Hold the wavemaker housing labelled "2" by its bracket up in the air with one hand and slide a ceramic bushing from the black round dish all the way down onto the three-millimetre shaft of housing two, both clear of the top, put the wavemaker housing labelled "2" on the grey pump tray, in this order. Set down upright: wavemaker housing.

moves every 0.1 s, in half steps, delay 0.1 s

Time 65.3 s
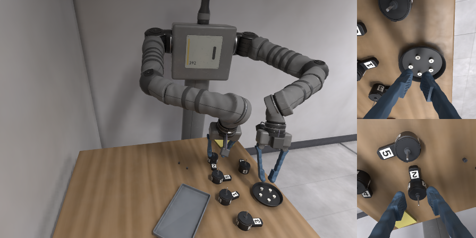C530 R545622400500593536400500501036e480562429 L584625370496593465599500489014e647552450

hold
hold
R500506500 L500504500
R500514500 L500514500
R500530500 L497528499
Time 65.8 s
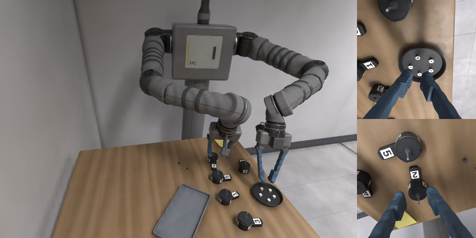C530 R545623400500593536400500501036e480563430 L584626370496593465599500489014e646552450

R500544500500502500500 L497540499
R498554501500504500500 L497544499
R497556499 L498542501
R497552499 L498536501
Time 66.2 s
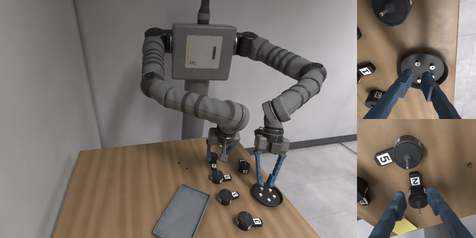C530 R545630400501593536400500502036e481567431 L584633370496593465599500489014e645556450

R500542500 L500528500
R500530500 L500522500
R500520500 L500516500
L500510500
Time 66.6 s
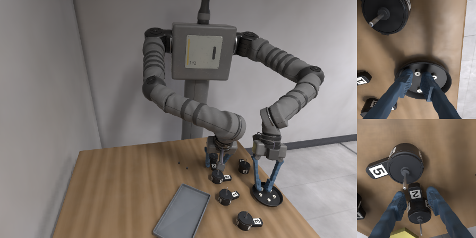C530 R545637400501593536400500503036e482570432 L583638370496593465599500489014e644558450

R500506500
hold
R502500499500500500464 L500502500500500500495
hold
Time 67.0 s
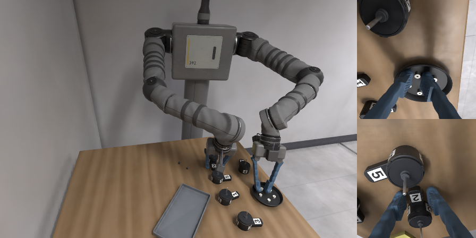C530 R545638400501593536400500503036e482571432 L583638370496593465599500489014e644558450

R500500500 L500502500500500500495
hold
hold
R500500500 L502502499500500500497
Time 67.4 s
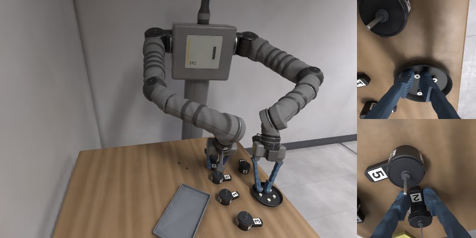C530 R545638400501593536400500503021e482570432 L583638370496593465599500489009e644558450

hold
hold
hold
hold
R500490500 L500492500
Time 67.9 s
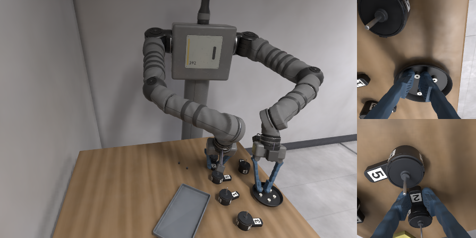C530 R545638400501593536400500503021e482570432 L583638370496593465599500489009e644558450

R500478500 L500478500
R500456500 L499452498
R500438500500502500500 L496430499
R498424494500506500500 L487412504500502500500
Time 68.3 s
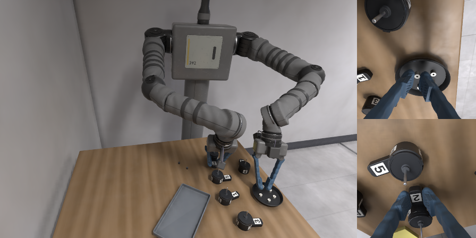C530 R545632400501594535400500503021e481567431 L584632370496593464599500489009e645555450

R496420489502512499500 L475406513500506500500
R494432477502526499500 L454408526500512500500
R491450467502538499500e480472492 L434416536502516499500
R488472456500552500500 L414424545502520499500
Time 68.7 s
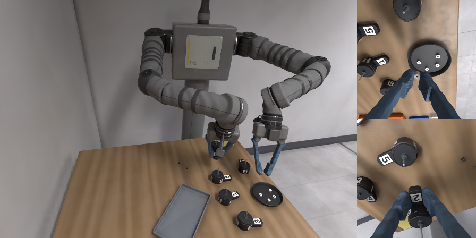C530 R544620397506593535401500516021e478561429 L577616374494593464599500483009e646546448

R484484446500560500500 L403430551502522499500e470468478
R486492446500558500500 L398432554500524500500
R486496452500552500500 L398434554500526500500
R490498463500540500500 L404442553500524500500
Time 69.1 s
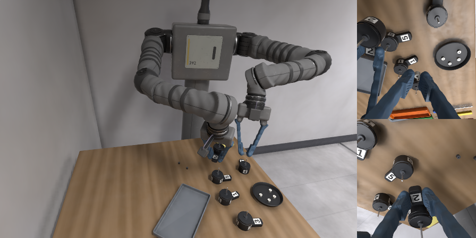C530 R542618388517593532413500549021e475562429 L559603383489593465595500470009e640539445

R493500477500528500500 L414450545502522499500
R496500489 L436470536503516501500
L455486523503510501500
R501498497 L475504514501506502500
